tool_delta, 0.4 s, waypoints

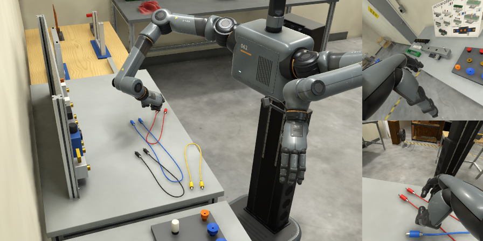R -118 993 1655, -15 87 47, 98 8 16, 11, tips 17 27 107, 26 65 109, 6 44 75, -13 40 67. L 318 772 956, 0 100 0, 13 0 99, 96, tips 17 13 122, 29 -106 123, 6 -107 125, -18 -107 121. Base. Camera 1075, 1 54 84, 100 -2 0

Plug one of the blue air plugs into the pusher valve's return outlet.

R500500500500500500499t500500500i500501500m500500500r500500501 B544500500
